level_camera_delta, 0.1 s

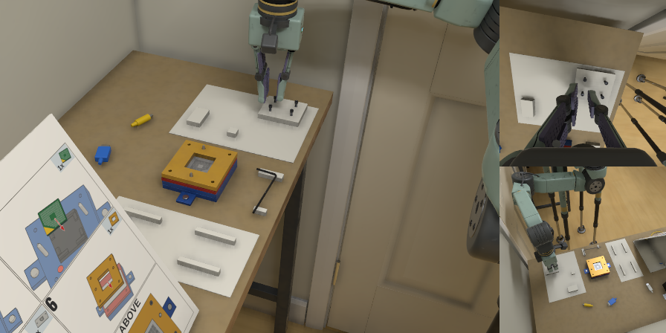R 54 542 857, 0 100 0, 98 0 -19, 17. Base. Camera 594, 2 64 76, 100 -3 0

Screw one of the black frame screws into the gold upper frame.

R499505500500500500500 B500500500
